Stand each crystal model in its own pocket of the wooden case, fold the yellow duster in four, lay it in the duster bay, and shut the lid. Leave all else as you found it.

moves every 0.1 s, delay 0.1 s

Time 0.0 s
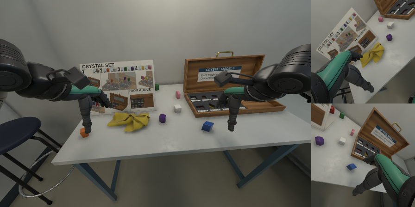C536 R559572320500600500518500598096t515488623i521606624m504606625r487607622l472604602e613561247 L450563316501600500483500402096t515512623i521394624m504394625r488393622l472396602e386569266 E510522

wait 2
Li501500500r500511501l500502501
Li502500500m501500500r500542494l502524507
Li502500500m502500500r502563467l506554496
Lr503551448l507561468
Lr502523457l504537454
Ll502511463
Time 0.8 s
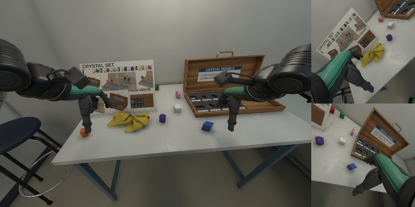C536 R559572320500600500518500598096t515488623i521606624m504606625r487607622l472604602e613561247 L450563316501600500483500402096t515512623i523394624m506394625r489457591l477450597e386569266 E510522

Ll501500487
Lr500499495l501500495
Lr500500498
Ri501500500r500489501l500498501 Lr500500498l500500498
Ri502500500m501500500r500458494l502476507 Lr500500498l500500499
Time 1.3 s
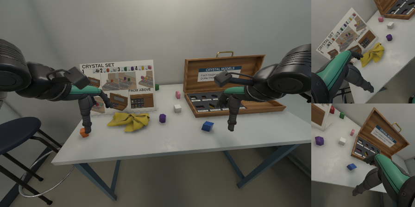C536 R559572320500600500518500598096t515488623i521606624m504606625r487606622l472604602e613561247 L450563316501600500483500402096t515512623i523394624m506394625r490460568l479461560e386569266 E510522

Ri502500500m502500500r502437467l506446496
Rm502500500r503449447l507439468
Rr502477457l505461455
Rl501489465
Rl500500486
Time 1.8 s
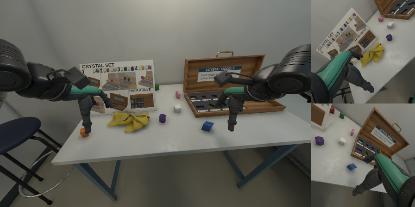C536 R559572320500600500518500598096t515488623i523606624m506606625r490539572l479537570e613561247 L450563316501600500483500402096t515512623i523394624m506394625r490460566l479461560e386569266 E510522

Rr500500498l501500496
R500499500r500500498l501500498 L500499500
Rr500500498l501500498
R500499499r500500498e500504504 L500499499e501503506
R500499499r500500498l500500499e500508507 Le502506510
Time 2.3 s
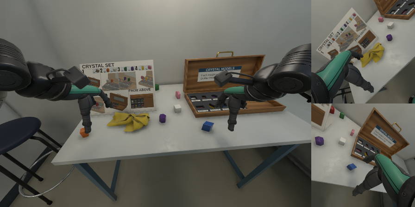C536 R559571320500600500518500598096t515488623i523606624m506606625r490539569l479538561e613561247 L450562316501600500483500402096t515512623i523394624m506394625r490460566l479461560e386569267 E510522

Re500510509 Le503507513
Rl500501499e499510510 L500498501e503507514
Rr500501499e499512512 Le504508516
Re499512514 Le503507516
R500498499e498513515 Le500503514
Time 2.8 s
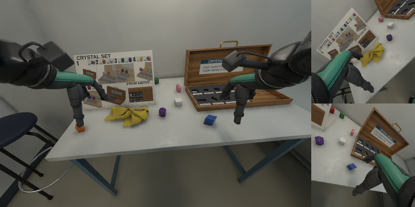C539 R558561315500600500518500598096t515488623i523606624m506606625r490540567l479539560e612557248 L449553311501600500483500401096t515512623i523394624m506394625r490460566l479461560e387564269 E510522

Re498514516 Le496499512
Re498514517 Le495497510
Re497515518 Le495497509
Re497513518 L499499500e496497507
R500500500e498510515 Le497499506
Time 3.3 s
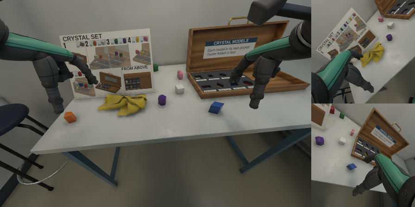C543 R556546308499600500517500598096t515488623i523606624m506606625r490540566l479539560e610550250 L448538303501600500483500401096t515512623i523394624m506394625r490460566l479461560e383548267 E510522

Re502504511 Le498499506
Re504499507 L500499499e498499504
Re504499505 L500500499e499500504
R500500499e503498503 L500500500500500500500e499499502
Re503500502 Le499500502
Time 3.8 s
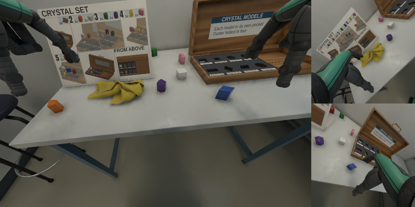C546 R555533301499600500517500599096t515488623i523606624m506606625r490540566l479539560e610538248 L446524296501600500484500401096t515512623i523394624m506394625r490460566l479461560e381534262 E510522

R500500500
L500501500
R500500500
hold
hold
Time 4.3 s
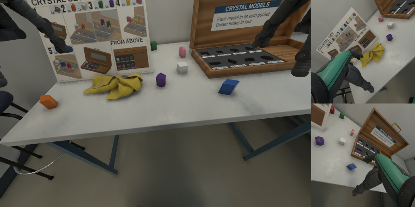C547 R554530300499600500517500599096t515488623i523606624m506606625r490540566l479539560e610535247 L446522294501600500484500401096t515512623i523394624m506394625r490460566l479461560e381532261 E510522

hold
L500500500
E499498
E496482
E490458
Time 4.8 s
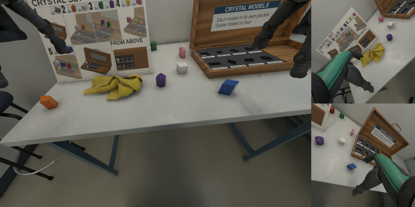C547 R554530300499600500516500599096t515488623i523606624m506606625r490540566l479539560e610535247 L446522294501600500484500401096t515512623i523394624m506394625r490460566l479461560e381532260 E510522

E485438
E484436
E489454
hold
hold
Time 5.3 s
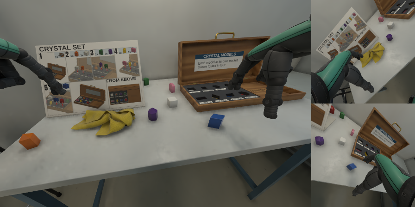C532 R550536302499600500511500599096t515488623i523606624m506606625r490540566l479539560e608541253 L442527290501600500490500401096t515512623i523394624m506394625r490460566l479461560e379537252 E506506

hold
hold
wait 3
R498500500500500501500
R493499500500499504500e501499500
R486499499499497510500e503499498
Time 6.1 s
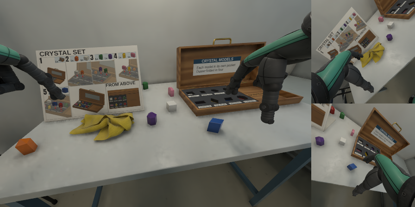C531 R548536302497600500510501600096t515488623i523606624m506606625r490540566l479539560e608541253 L442528290502600500490500400096t515512623i523394624m506394625r490460566l479461560e378538252 E506505

R479497498498496515500e503498497
R472493496497496521500e504498495
R466489492495496527500e505498493
R462483489492496532500e506499492
R459474486489496537500e507498491
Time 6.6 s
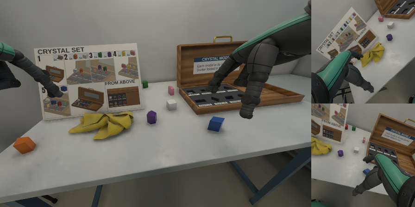C531 R530530299456589490500511599096t515488623i523606624m506606625r490540566l479539560e611539250 L442527289502600500490500400096t515512623i523394624m506394625r490460566l479461560e378537252 E506505

R460463483486497542500e508498489
R465452481481499545500e508499489
R472439482477500548500e508498488
R483430485474500550500e508499487
R496423491471501550500e508499487
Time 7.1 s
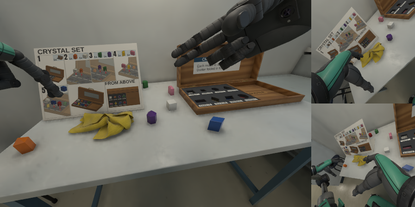C531 R511499289407520469478537590096t515488623i523606624m506606625r490540566l479539560e615537244 L442527289502600500490500400096t515512623i523394624m506394625r490460566l479461560e378537251 E506505

R510421498469501550500e508499487
R523424505468500548500e508500487
R534431513468500546500e506500489
R541439518470500543500e506500489
R545451520472499539500e505500490
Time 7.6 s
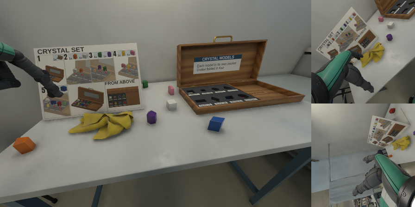C531 R523460292426435483443547568096t515488623i523606624m506606625r490540566l479539560e617536239 L442527289502600500490500400096t515512623i523394624m506394625r490460566l479461560e378537251 E506505

R545462521475499535500e504499491
R541473520479499530500
R534482517483499524500
R526489514487499518500
R516494508492500511500
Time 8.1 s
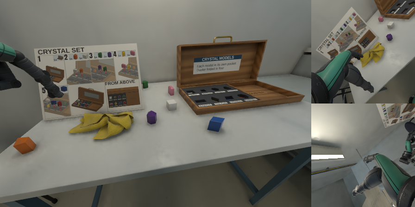C531 R547443304475405516418530549096t515488623i523606624m506606625r490540566l479539560e619536235 L442527289501600500490500400096t515512623i523394624m506394625r490460566l479461560e378537251 E506505

R507498503497500505500
hold
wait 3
R500499499
hold
hold
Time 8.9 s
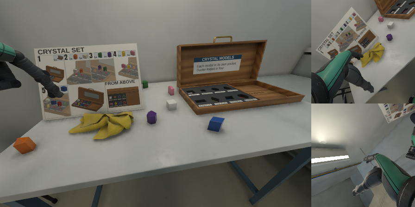C531 R549442305479404519417528549096t515488623i523606624m506606625r490540566l479539560e620536235 L442527289502600500490500400096t515512623i523394624m506394625r490460566l479461560e378537251 E506505

hold
R501499500499500501500
R505496501498500503500
R512493503496501507500
R521491505494502513500
R530489507491502518500
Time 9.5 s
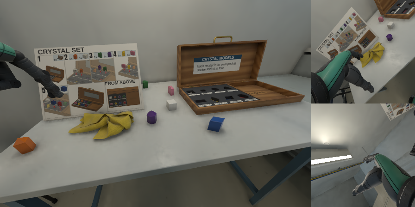C531 R555439307490404525415521548096t515488623i523606624m506606625r490540566l479539560e620536234 L442527289502600500490500400096t515512623i523394624m506394625r490460566l479461560e378537251 E506505

R538489510488502522500
R546492512486502526500e502499494
R552497513484503530500
R556505514482504533500
R558513513480504535500
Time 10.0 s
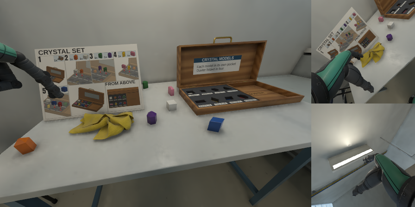C531 R583438314538421548415490551096t515488623i523606624m506606625r490540566l479539560e621535230 L442527290501600500490500400096t515512623i523394624m506394625r490460566l479461560e378537251 E506505

R557523511478503537500
R555534507476504539500
R549543502475505539500
R542550496475506538500
R533555490474506536500
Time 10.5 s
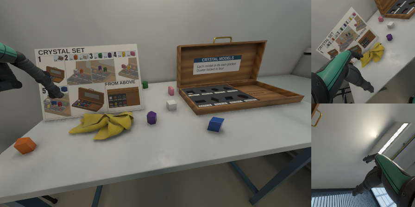C531 R612461317577490564438462569096t515488623i523606624m506606625r490540566l479539560e623535224 L442527289502600500490500400096t515512623i523394624m506394625r490460566l479461560e378537251 E506505

R525559484473506535500
R517568487473504541500
R508577492473505549500e503501493
R501576491474507550500
R496565485476509546500
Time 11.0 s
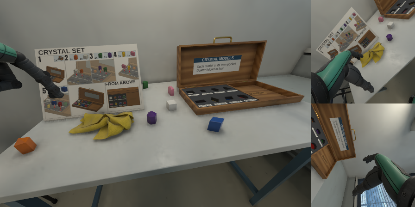C531 R619502310553574541477466591096t515488623i523606624m506606625r490540566l479539560e625535218 L442527289502600500490500400096t515512623i523394624m506394625r490460566l479461560e378537251 E506505

R492552481478511540500
R491539479480511532500
R492529481483509525500
R494521484486507519500
R496513488490506513500
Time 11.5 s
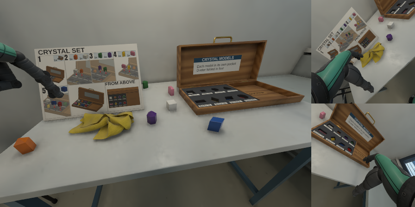C531 R613523299509599507505492600096t515488623i523606624m506606625r490540566l479539560e625537216 L442527289502600500490500400096t515512623i523394624m506394625r490460566l479461560e378537251 E506505

R497506494495503507500
R499502498498501502500
hold
hold
hold
hold
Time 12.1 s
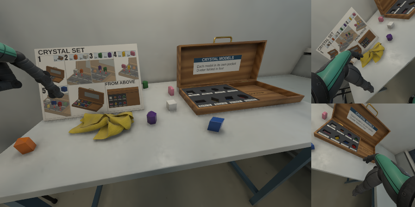C531 R612526297500600500510500600096t515488623i523606624m506606625r490540566l479539560e625537215 L442527289501600500490500400096t515512623i523394624m506394625r490460566l479461560e378537251 E506505

hold
R500499500
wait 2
L499500500500501501500i501502501
L494502501500504501500t500494501i501509501m500506500e493500487
Re501498499 L486506504500510500500t500489501i500514501m500512500
L474512507499518499500t500489501i500512500m500512500
L464516510499526500500t500488500i500510500m500512500
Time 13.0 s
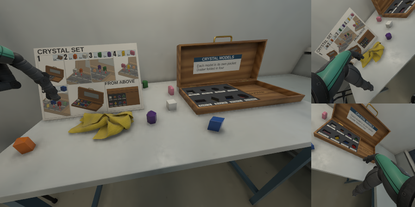C531 R612526297500600500510500600096t515488623i523606624m506606625r490540566l479539560e625536215 L437529291501600500479500402085t515504624i524406626m506402625r490460566l479461560e373537238 E506505

L457518513499531500500t500487500i500511500m500512500
L453519515500533499500t500488500i500512500m500512500e496489448
L452521515501533499500t500487500i500511500m500512500
R500500501 L454522514501532500500t500496500i500501500m500502500
L462523512501526500500t501485498i499506499m500507498r500499498l500499498
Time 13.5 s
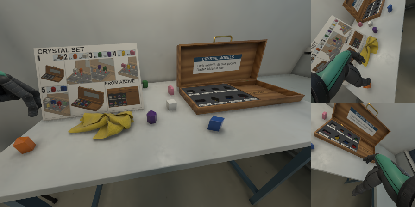C531 R612525296500600500510500600096t515488623i523606624m506606625r490540566l479539560e625536215 L413539298500600500430500429049t515486624i524423626m506421625r490460566l479461560e370533216 E506505

L472525509501519500500t500499500i500502500m500504500r500499500l500499500
L483526505500511501500t500498500m500502500r500500501
L491524502t500488498i500508499m500507499r500500499l500500499
L496518501500501500500t500501500i500499500m500501500r500501500l500501500
L498512500i500498500
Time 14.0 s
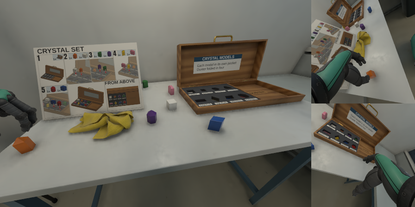C531 R612525297500600500510500600096t515488623i523606624m506606625r490540566l479539560e625536215 L401552302500600500415500448032t515475623i523429625m506427624r490460565l478460559e370533214 E506505

L500506500r500500501
hold
hold
hold
hold
L498503501
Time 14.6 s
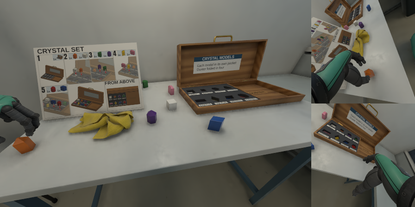C531 R612525297500600500510500600096t515488623i523606624m506606625r490540566l479539560e625536215 L401555302500600500415500448042t515482624i524425625m506425625r490460566l478461559e370533214 E506505

L496508501500501500500
L496514501
L497518501500501500500t500497500i500503500m500502500
L498517501t500495500i500505500m500504500
L499512500i500505500m500504500
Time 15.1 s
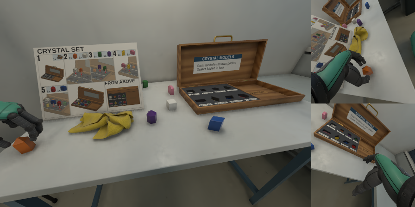C531 R612525297500600500510500600096t515488623i523606624m506606625r490540566l479539560e625536215 L399562303500600500414500449037t515480624i524427625m506427625r490460566l478461559e370533213 E506505

L500506499t500496500i500504500m500504500
Lt500501500i500501500m501500500
Lt500495499i500503499m500502499r500500499
Lt500499500i500502500m500502500r500499500
Lt500494500i500507500m500507500r500500501
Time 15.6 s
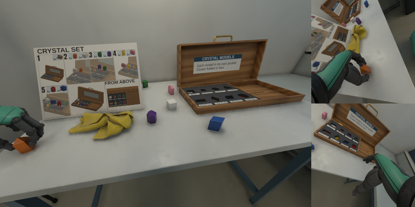C531 R612525297500600500510500600096t515488623i523606624m506606625r490540566l479539560e625536215 L399564302500600500414500449028t515475624i524432625m506431624r490460566l478461559e370532212 E506505

L500499500t500491501i500509501m500510501r500500501
Lt500490500i500504500m500506500
Lt499500500m500500499
Lt500492497i499504498m500503498r500500498
Lt501485495i499509497m500507497r500500497l501499498
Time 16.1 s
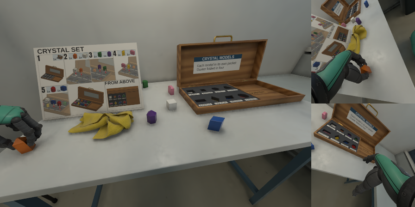C531 R612525297500600500510500600096t515488623i523606624m506606625r490540566l479539560e625536215 L399564302500600500414500449021t515472625i524437625m506436625r490460566l478461559e370532212 E506505

Lt502479492i498511496m499510496l501499497
Lt502480493r500500497
Lt502480493i498512496m499511496r500500497l501500498
Li499512497r500500497l501500498
Lr500500497l500500498
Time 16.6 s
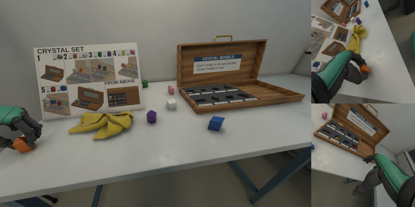C531 R612525297500600500510500600096t515488623i523606624m506606625r490540566l479539560e625536215 L399564302500600500414500449019t515471624i524437625m506437625r490460561l479460555e370532212 E506505

hold
L500498500m500510496r500499497l500500498
L500493500
L500486500r500499498l500499498
L500475500
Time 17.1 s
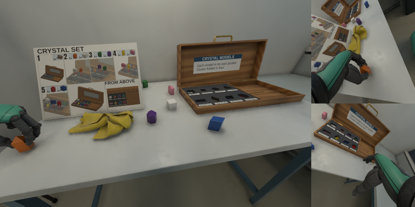C531 R612525297500600500510500600096t515488623i523606624m506606625r490540566l479539560e625536215 L399561302500600500414500449019t515471624i524438626m506437625r490459558l479460553e370533213 E506505

L501466501t503479493r500499498l500499499
L507464503500498501500
L514468508500495501500
L528477516500490500500r499499499l500499499
L541487523500486500500
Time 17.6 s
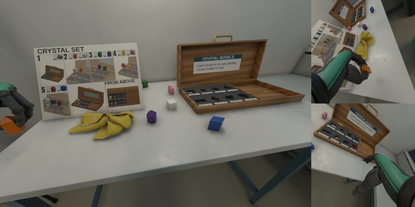C531 R612525297500600500510500600096t515488623i523606624m506606625r490540566l479539560e625536215 L406544306500600500418500442019t515471624i524438626m506437625r490458556l478459551e370536224 E506505

L551495527500484501500
L555499529501482500500e510511544
L556500530501481500500e515508546
L557498530501481500500
L558500531501481500500
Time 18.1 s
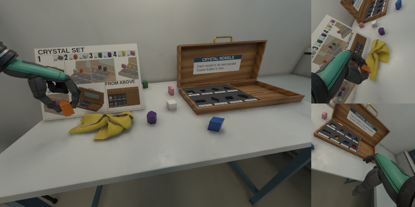C531 R612526297500600500510500600096t515488623i523606624m506606625r490540566l479539560e625536215 L436544322500600499441499419019t515471624i524438626m506437625r490457556l478458551e378542250 E506505

L557500531501481500500
L557500530502482500500
L557499530502482500500
L557500530501481500500e547488540
L557500531501481500500
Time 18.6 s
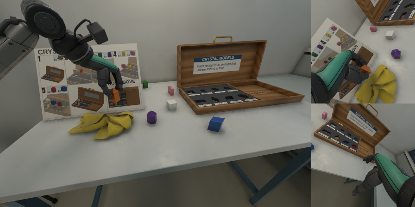C531 R612526297500600500510500600096t515488623i523606624m506606625r490540566l479539560e625536215 L464543337500600499468500405019t515471624i524438626m506437625r490457556l478458551e395542272 E506505

L556500531501482500500
L556500530501482500500
L553500528501482500500
L548501526501484501500
L536501520501488501500
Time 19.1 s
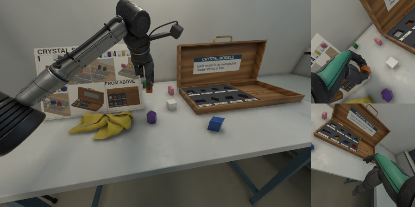C531 R612526297500600500510500600096t515488623i523606624m506606625r490540566l479539560e625536215 L496543354500600499504499400019t515471624i524438626m506437625r490457556l478458551e433532288 E506505

L523501513501492500500
L510500507
hold
hold
hold
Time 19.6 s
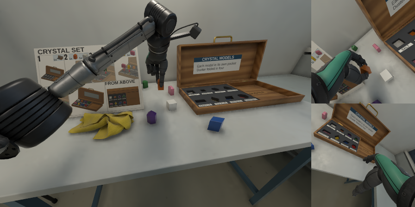C531 R612526297500600500510500600096t515488623i523606624m506606625r490540566l479539560e625536215 L503544358500600500511500401019t515471624i524438626m506437625r490457556l478458551e442530289 E506505

hold
B503494500
B507484501
B512472502
B517462502
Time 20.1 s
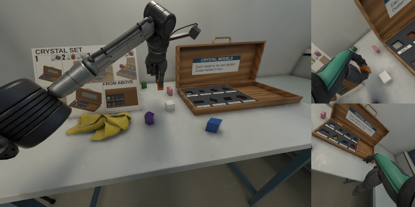C531 R612525297501600500510500600096t515488623i523606624m506606625r490540566l479539560e626536215 L502544358501600500511500401019t515471624i524438626m506437625r490457556l478458551e442530289 E506505

B521454502
B523448502
Lt504479494i497512496 B525443503
B526441503
B525443503
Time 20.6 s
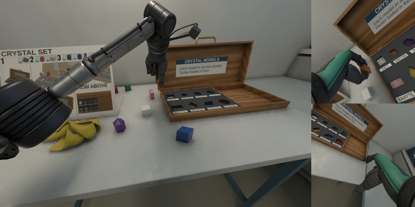C531 R612525297500600500510500600096t515488623i523606624m506606625r490540566l479539560e622536214 L502544358500600500511500401019t516471624i523438626m506437625r490457556l478458551e438530288 E506505

B524446502
B522451502
B518458502
Lt501479493i499512496m500508497 B514468502
B510478501
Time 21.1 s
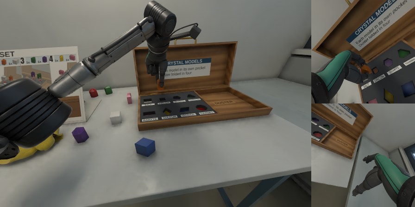C531 R612526297500600500510500600096t515488623i523606624m506606625r490540566l479539560e624536215 L502544358500600500511500401019t517471624i523438626m506438625r490457556l478458551e440530288 E506505

B505489500
hold
hold
hold
hold
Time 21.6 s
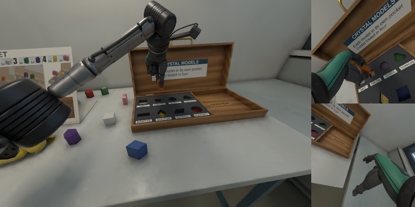C531 R612525297500600500510500600096t515488623i523606624m506606625r490540566l479539560e625536215 L502544358500600500511500401019t516471624i524438626m507438625r490457556l478458551e442530289 E506505

hold
hold
hold
hold
hold
L498502500
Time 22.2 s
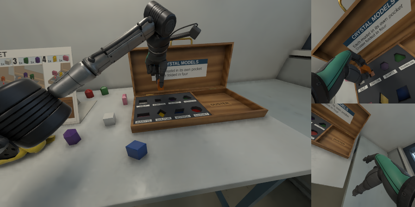C531 R612526297500600500510500600096t515488623i523606624m506606625r490540566l479539560e625536215 L502544358500600500511500401019t516471624i524438626m507438625r490457556l478458551e441530289 E506505

L496505500
L494510500500499500500
L495515500
L496518500
L497518500t500479493m499509496
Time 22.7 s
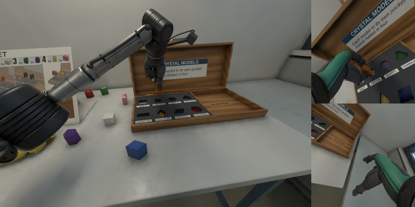C531 R612526297500600500510500600096t515488623i523606624m506606625r490540566l479539560e625536215 L500549358500600500512500401019t516471624i524438626m507438625r490457556l478458551e438534289 E506505

L498514500
L499509500
L499504500
hold
hold
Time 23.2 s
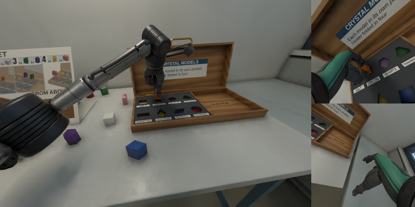C531 R612526297500600500510500600096t515488623i523606624m506606625r490540566l479539560e625536215 L499555358500600500512500401019t515471624i523438626m506437625r490457556l478458551e436537289 E506505

hold
hold
hold
L500498499
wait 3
L500501500500499500500
L500502501500498500500
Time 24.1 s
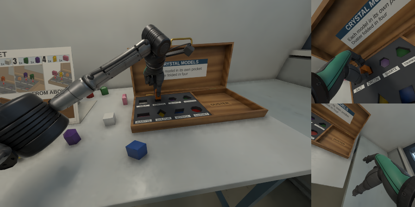C531 R612526297500600500510500600096t515488623i523606624m506606625r490540566l479539560e625536215 L499555358500600500512500401019t515471624i523438626m506437625r490457556l478458551e436537289 E506505

L500503501500498500500
L500504501500498500500
L500505500
L500504500
L499504500
